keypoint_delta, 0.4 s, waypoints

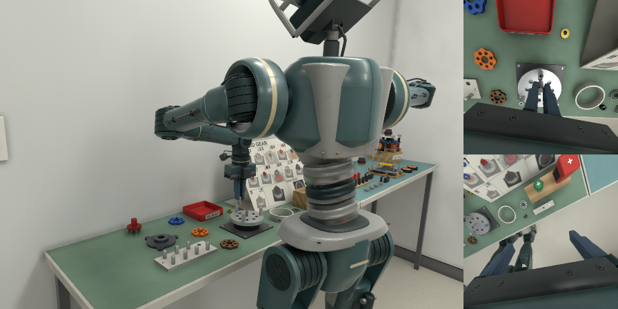R 378 178 1285, 1 100 0, 87 0 50, 110. L 38 392 1173, 0 100 0, 83 0 56, 11. Base. Camera 503, 0 20 98, 100 -2 0

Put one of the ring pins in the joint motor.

R502500500497500502498501500 L502502496491500494509500506 B500500500
